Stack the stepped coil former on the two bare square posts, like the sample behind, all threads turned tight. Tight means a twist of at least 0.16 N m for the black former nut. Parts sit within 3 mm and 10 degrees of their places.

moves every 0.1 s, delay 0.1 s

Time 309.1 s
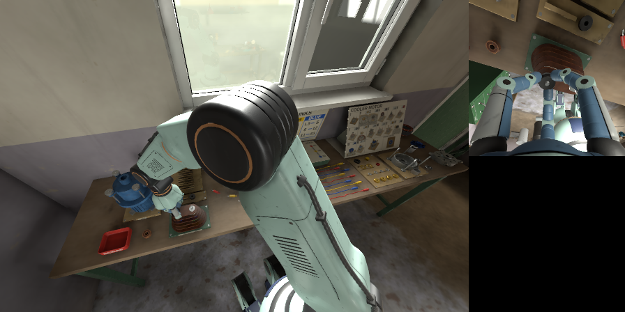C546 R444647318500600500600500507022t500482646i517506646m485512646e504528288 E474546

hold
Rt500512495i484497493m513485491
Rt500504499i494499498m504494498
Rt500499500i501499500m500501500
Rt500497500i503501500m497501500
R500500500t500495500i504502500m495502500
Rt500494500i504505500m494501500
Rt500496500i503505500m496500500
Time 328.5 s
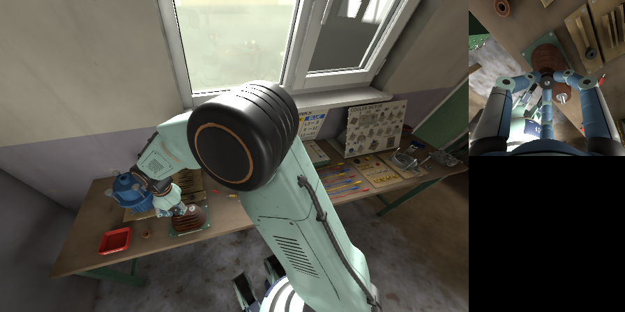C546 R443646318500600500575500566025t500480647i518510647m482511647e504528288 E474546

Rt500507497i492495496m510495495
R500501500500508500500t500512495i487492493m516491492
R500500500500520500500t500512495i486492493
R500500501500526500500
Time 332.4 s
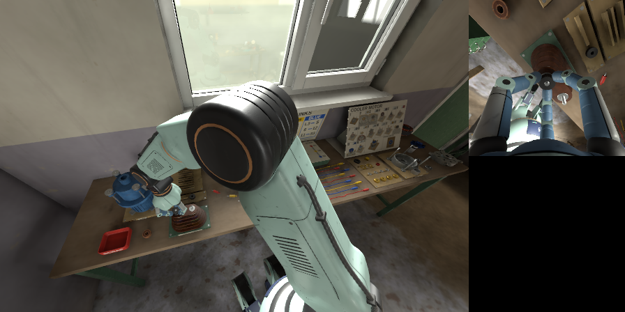C546 R444647318500600500581500559023t500481646i517508646m483511646e504528288 E474546

R500499500500525500500i486495493m513490493
R500499500500521500500i485497493m512489493
R500499500500516500500t500512495i482498492m513486492
R500499500500513500500t500513494i479497490m514484490
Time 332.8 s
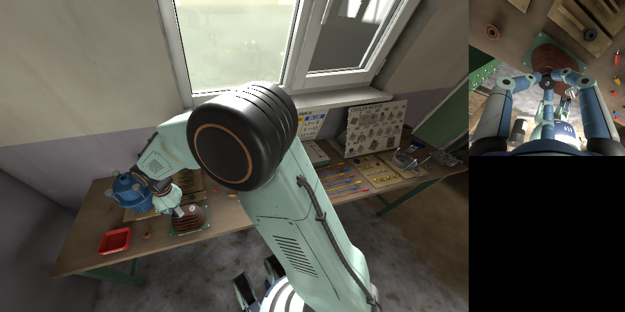C546 R443647318500600500596500528022t500482646i518505646m485513646e504528288 E474546

R500500500500510501500t500515493i477497489m516482489
R500500500500508501500m515482489
R500499500500507500500i477498489
R500499500500505500500m514481489
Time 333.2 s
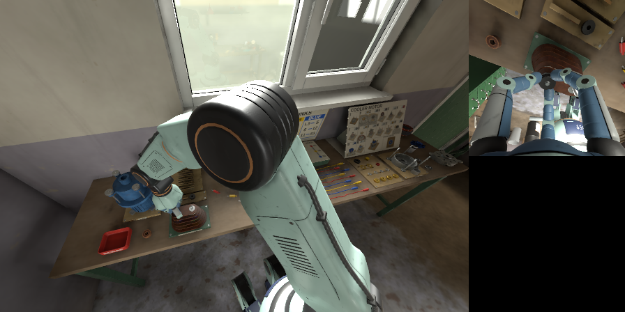C546 R443647318500600500599500514022t500482646i518505646m486513646e504528288 E474546

R500500500500504500500i476499489m514480489
R500500500500504500500
R500499500500504500500i475500489m513479489
R500499500500503500500
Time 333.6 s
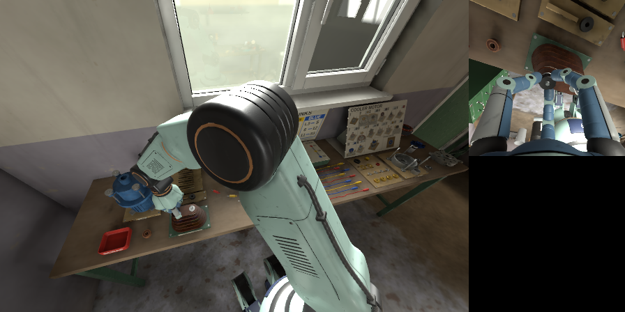C546 R443647318500600500600500509022t500482646i518506646m486513646e504528288 E474546

hold
R500500500i475500489m513478489
Rm513477488
hold
Rt500508497i489497495m509490495
Rt500501500i500499500m501500500
Rt500498500i502501500m499501500
Rt500496500i503502500m496501500
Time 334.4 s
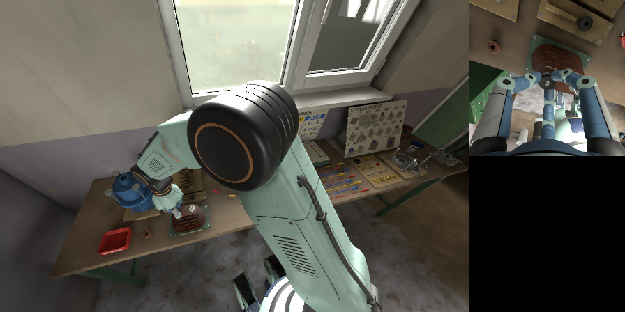C546 R443646319500600500600500507024t500481647i518507646m485514647e504528288 E474546

Rt500496500i503503500m496501500
Rt500497500
Rt500498500m498501500
Rt500498500i501502500m498499500
Rm498498500
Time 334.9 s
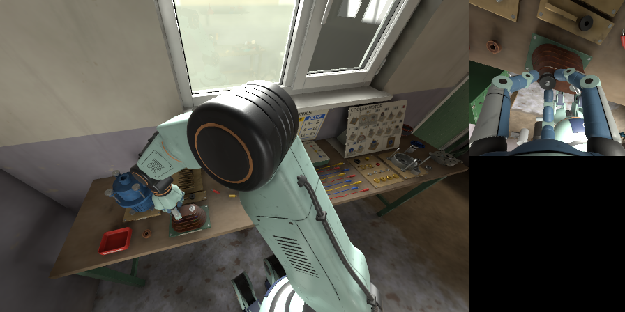C546 R443647318500600500600500507033t500476646i522510646m480515647e504528288 E474546

Ri500502500m498498500
R500500500500491500500t500499500
R500500500500473500500
R500500500501461500500t500505500i496498500m504497500
R501500500501458500500t500505500
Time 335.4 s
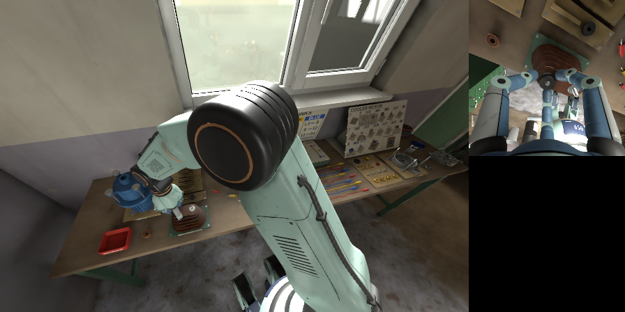C546 R443647318500600500597500526035t500475647i522512646m478513647e504528288 E474546

R500500500500467499500t500505500m504497500
R500500500500485499500t500505500i496498500m505497500
R500500500500496500500t500505500i496498500m501500500
Rt500501500i499500500m502499499
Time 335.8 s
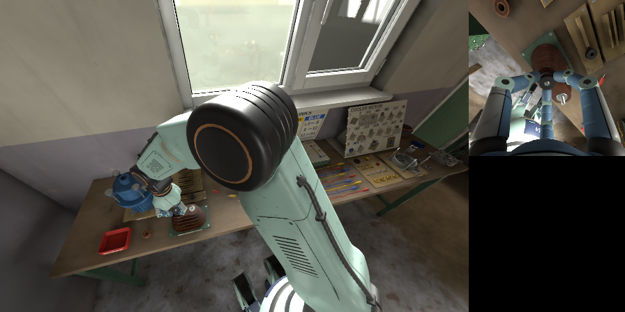C546 R444647318500600500576500565026t500480647i518510646m481510647e504528288 E474546

Rt500506497i492495496m510494495
R500500500500508500500t500511494i486492492m516491491
R500500500500521500500t500512494m516491492
R500500500500526500500
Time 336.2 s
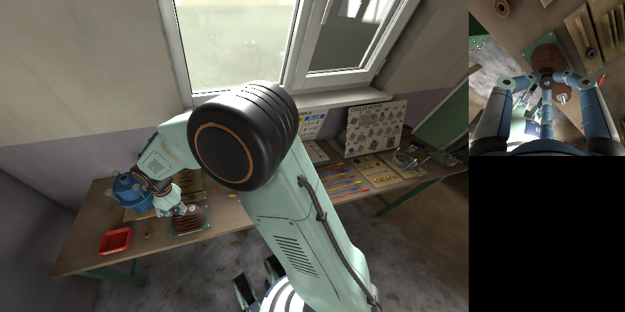C546 R444647318500600500578500562023t500481647i517509646m483510647e504528288 E474546

R500499501500524500500i485495493m514490493
R500499501500520500500t500510495i484497493
R500500500500517500500t500512494i482497492m514486491
R500500500500513500500t500513493i480497490m515484489
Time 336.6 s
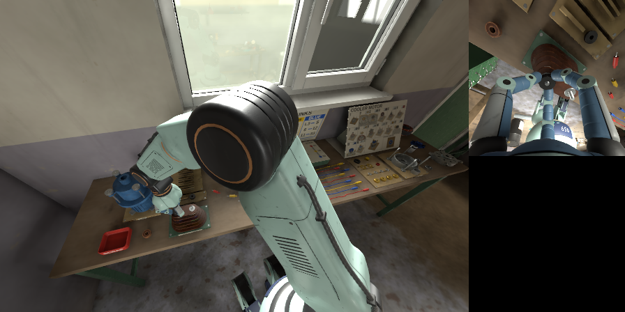C546 R444647319500600500595500531022t500482646i518506646m485513646e504528288 E474546

R500499500500510500500t500515493i477496489m516481488
R500499500500508501500m515481488
R500499500500506501500i477497489
R500499501500506500500m514480489
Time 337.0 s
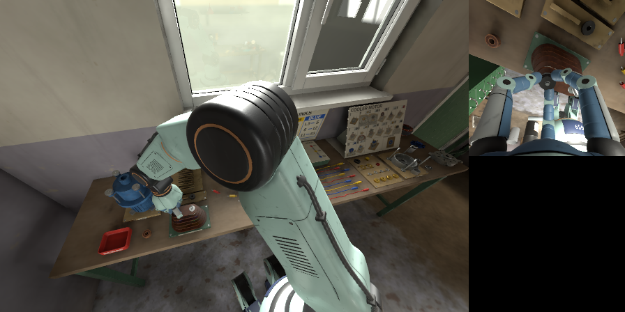C546 R443647318500600500599500516022t500482646i518506646m486513646e504528288 E474546

R500499501500505500500
R500499500500504500500i476499489m513479488
R500500500500504500500
Rm513477488
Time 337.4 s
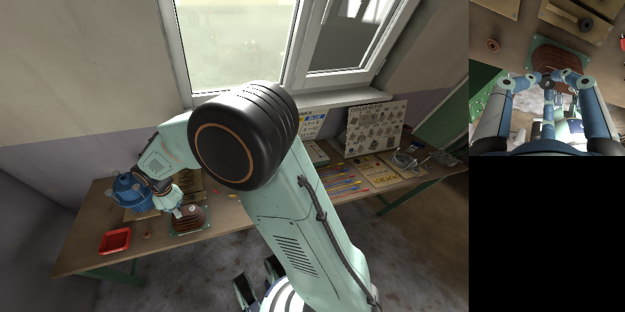C546 R443647319500600500600500509022t500482646i517506645m485513646e504528288 E474546

hold
R500499499500501500500i477500490m513476488
hold
R500500499
Rt500508497i489498496m509490495
Rt500501500i500499500m501500500
Rt500498500i502501500m499501500
Rt500496500i503502500m496502500
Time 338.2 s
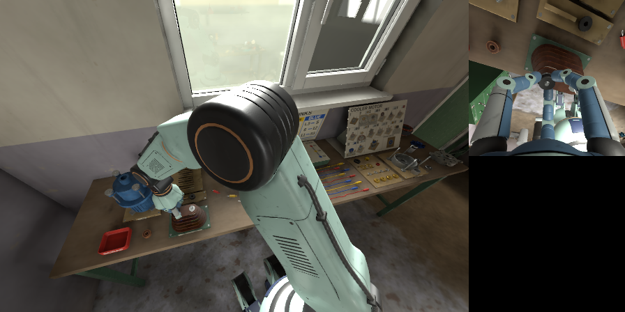C546 R443646319500600500600500507023t500481647i518507646m484513647e504528288 E474546

Rt500494500i503504500m494501500
Rt500495500i503505500m494500500
Rm496499500
hold
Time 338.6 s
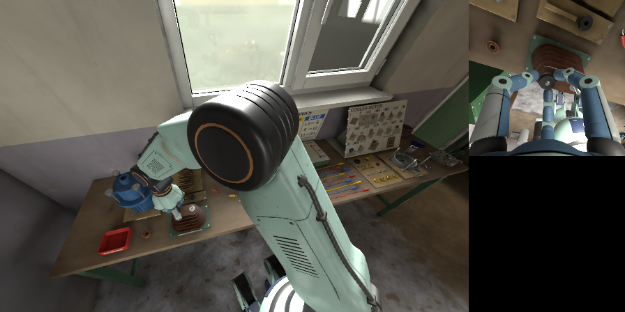C546 R443647318500600500600500507033t500475647i521510646m479514647e504528288 E474546

R500500500500490500500m500499500
R500500500500473500500
R500500500500462500500t500505500i496499501m505497500
R500500500501458500500
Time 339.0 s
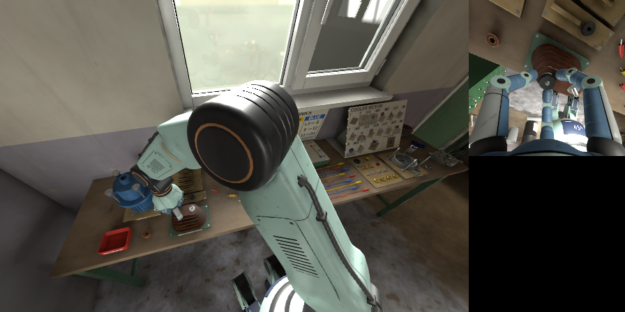C546 R443647318500600500597500525036t500474647i523512646m478513647e504528288 E474546

R500500500501467500500t500505500i496498500m505497500
R500500500500484499500t500505500i495497500m505497500
Rt500505500i495497500m501499500
Rt500501500i498499500
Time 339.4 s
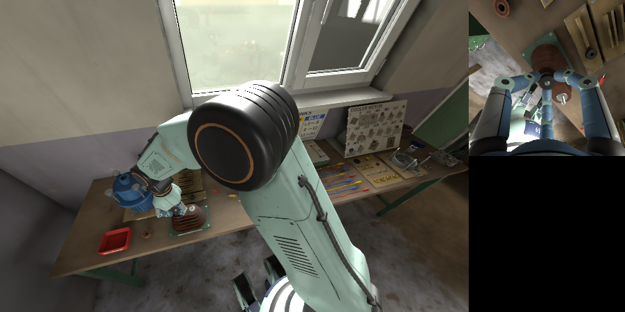C546 R443647318500600500575500566026t500480647i519511647m482511647e504528288 E474546

Rt500506497i492496496m510495495
R500500500500508500500t500510495i487493493m516491492
R500500500500520501500t500512494i486492492m517490491
R500500501500526501500
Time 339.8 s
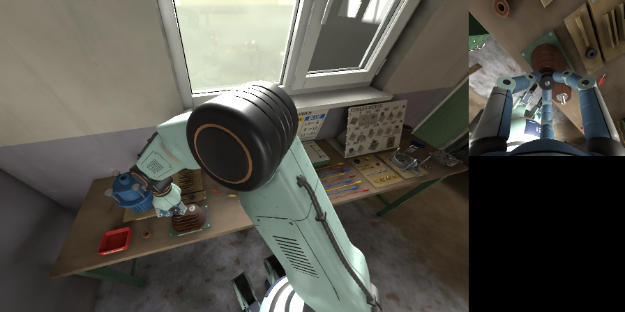C546 R444647318500600500578500562023t500481647i517509647m483510647e504528288 E474546

R500499501500525500500i485494492
R500499500500521500500i484497493m514489492
R500500500500516500500i482498492m514486491
R500499500500512500500t500513494i480497491m515483490
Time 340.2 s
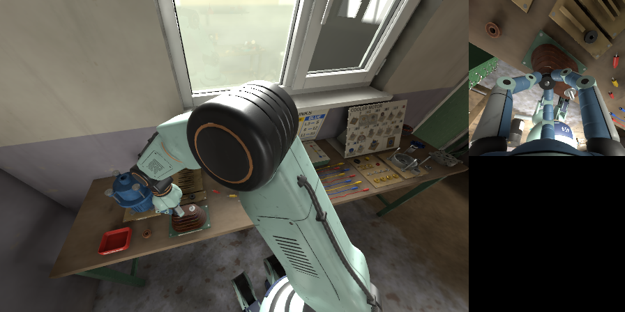C546 R444647318500600500595500531022t500482646i518506646m485513647e504528288 E474546

R500499500500510500500t500514493i478496489m516481488
R500500500500508500500t500515493i477496489
R500499500500507500500i477497489m516480488
R500499501500506500500i476498489m515480488
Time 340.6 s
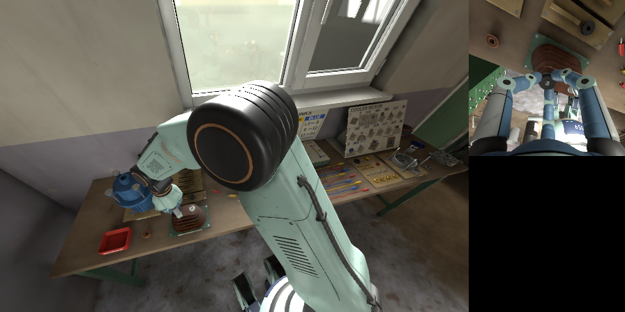C546 R443647318500600500599500516022t500482646i518506646m486513646e504528288 E474546

R500500501500505500500
R500500500500504500500m515478488
R500499500500503500500i476499488
R500499500500503500500t500515492m514477487
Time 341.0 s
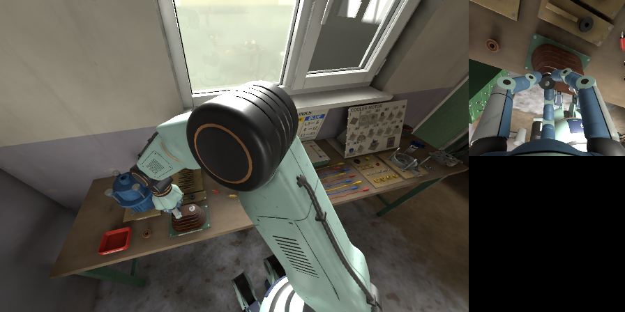C546 R443647319500600500600500509022t500482646i518506646m486513646e504528288 E474546

hold
Ri476500489m514476487
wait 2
R500500499t500508496i489498495m509489494
Rt500501500i500499500m501500500
Rt500498500i502500500m499501500
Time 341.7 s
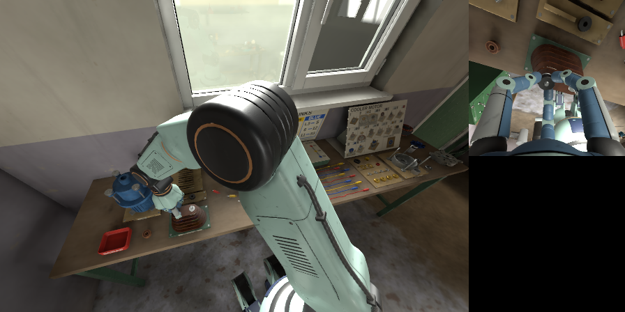C546 R444647319500600500600500507022t500481646i516507646m485513647e504528288 E474546

Rt500496500i503502500m496501500
Rt500494500i504504500m493501500
Ri504505500m493500499
Ri503505500m496499499
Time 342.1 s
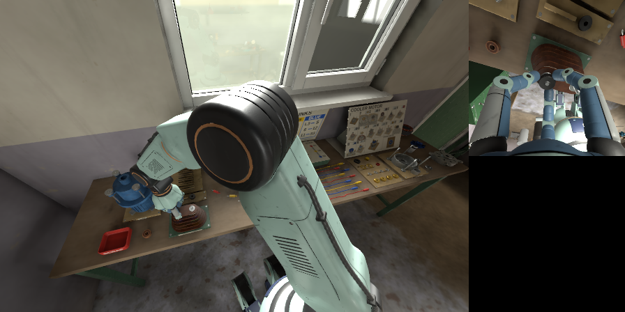C546 R444647318500600500600500507030t500477646i520508646m482514647e504528288 E474546

Ri501503501m498499500
R500500500500490500500m500499500
R500500500500473500500
R500500500500462500500t500505500i495497500m504497500
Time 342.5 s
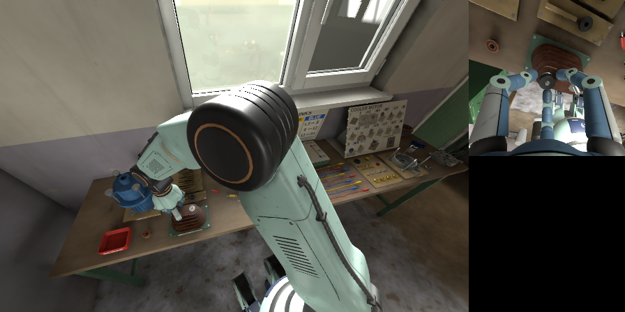C546 R444647318500600500599500513037t500474647i523513647m477514646e504528288 E474546

R500500500500458500500
R500500500500467500500t500505500i495497500m504497500
R500500500500485500500t500505500i495497500m504497500
R500500500500496500500t500505500i495497500m504497500
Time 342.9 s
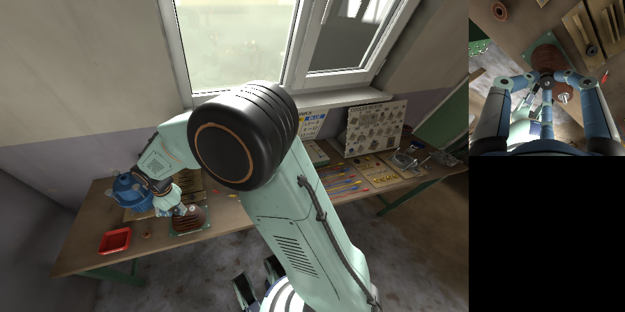C546 R443647318500600500578500563027t500479647i519511647m481511647e504528288 E474546

Rt500501500i498499499m502499500
Rt500506497i490494495m509495496
R500500500500508500500t500512494i483490490m516491491
R500500500500520500500t500516491i479488487m521488487
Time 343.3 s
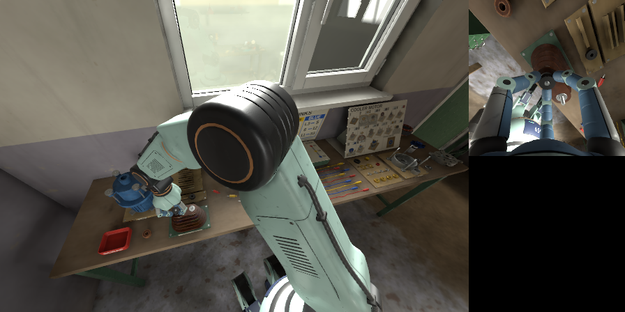C546 R443646318500600500575500566024t500480647i517510647m482510647e504528288 E474546

R500500500500526500500
R500499500500525500500i478491488m518487489
R500499500500520500500t500514493i477493488
R500499500500516500500i476495488m516485489
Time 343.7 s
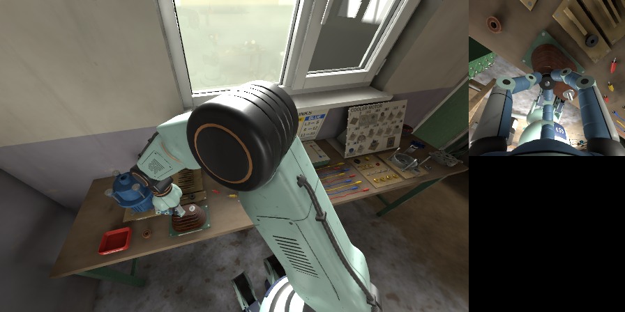C546 R444647318500600500593500538022t500482645i518505646m485512646e504528288 E474546

R500499500500513500500
R501499500500510500500i476497488m515482489
R501499500500508500500
R500499500500507500500i475498488m513480489
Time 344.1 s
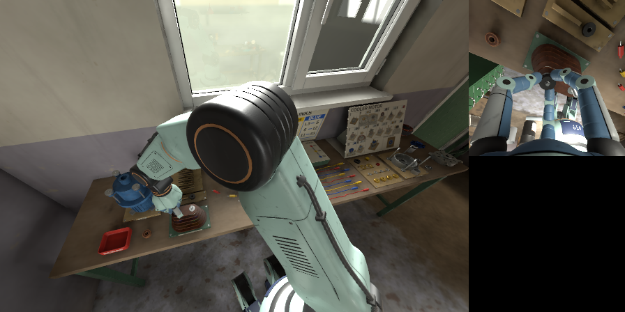C546 R444647318500600500598500519022t500482645i518505646m486514646e504528288 E474546

R500499500500506500500
R500499500500505500500i474499488m512479489
R501499500500504500500
R501499500500503500500
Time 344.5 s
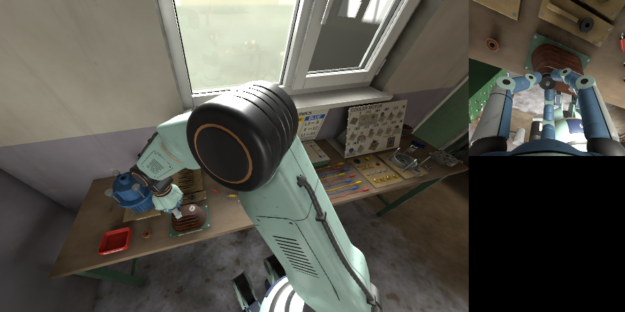C546 R443647318500600500599500510022t500482646i518506646m486513646e504528288 E474546

R500500500500503500500i474500488m512478489
hold
hold
Rm513477488
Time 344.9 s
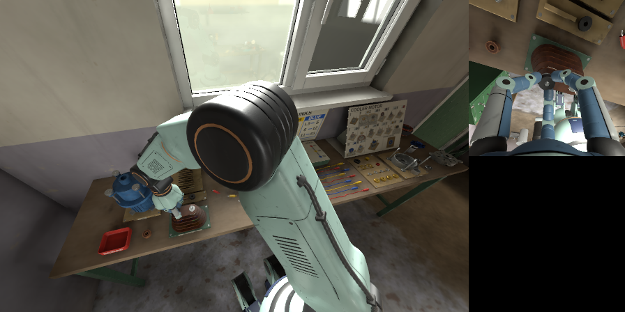C546 R443647319500600500600500507022t500482646i516507646m485513646e504528288 E474546

hold
Rt500507497i489497495m509490495
Rt500501500i500499500m501500500
Rt500498500i502501500m498501500
Rt500496500i503503500m496501500
Rt500496500i502503500m495501500
Rt500497500m497501500
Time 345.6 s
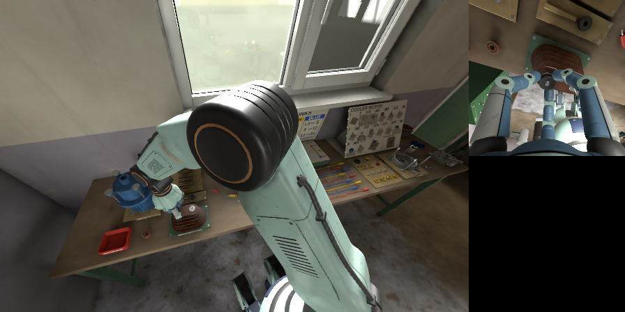C546 R443646319500600500600500507027t500479646i519508647m483514646e504528288 E474546

hold
Ri502501500
R500500500500490500500t500499500i502502500m499499500
R500500500500473500500
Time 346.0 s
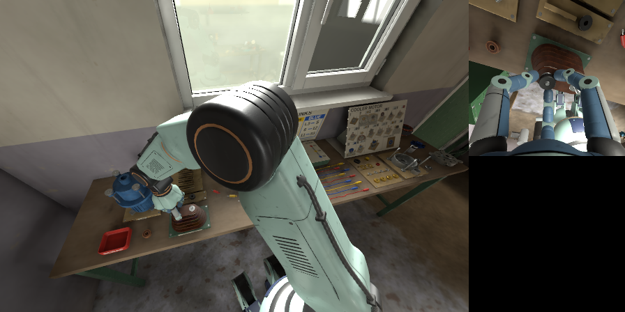C546 R443647318500600500600500509032t500476646i521511647m480515647e504528288 E474546

R500499500500462500500t500504500i495498500m503495500
R500499500500458500500i495498500
R500500500500467500500
R500500500500484500500t500504501i499500500m504497500
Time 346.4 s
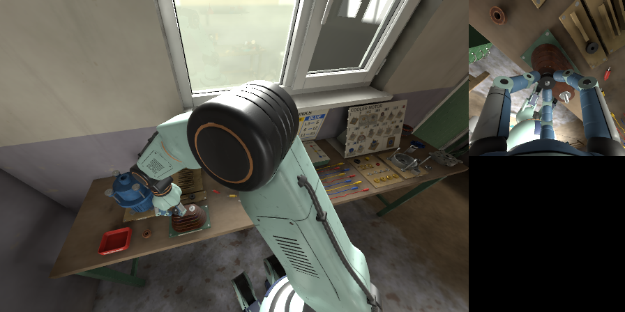C546 R443646318500600500580500560027t500479646i518511647m481511647e504528288 E474546

Rm501500500
Rt500502499i495496498m505498498
Rt500508495i487492493m512494493
R500501501500507500500t500510494i484490491m516491491
R500500500500520500500t500510495m515492492
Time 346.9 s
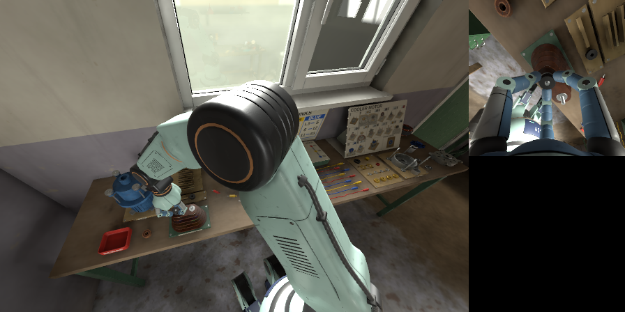C546 R443646318500600500575500566024t500481646i517510647m482510647e504528288 E474546

R500499500500526500500i485493492
R500500500500525500500i483495493m514491493
R500500500500520500500i483497493m512490493
R500499500500516500500t500511495i481497492m513487492
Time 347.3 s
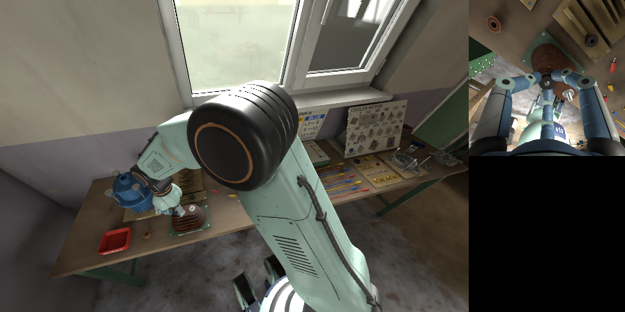C546 R444647318500600500593500538023t500482646i518506646m484512646e504528288 E474546

R500500500500513500500t500512494i479496490m514485491
R500500500500510500500t500514493i477495489m515483489
R500499500500508500500i477496489m515482489
R500499500500507500500i477497489m514481489
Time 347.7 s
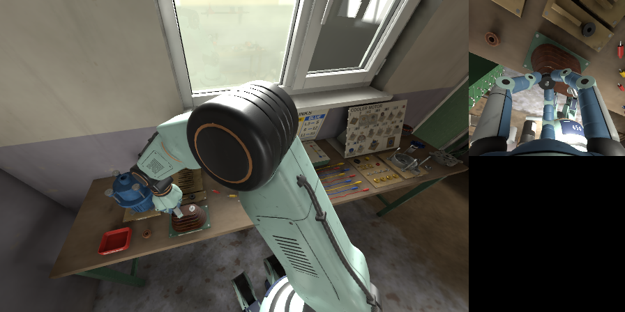C546 R444647319500600500598500519022t500482645i518506646m486513646e504528288 E474546

R500500500500506500500i476498489
R500500500500505500500
R500499500500504500500m513480489
R500500500500503500500
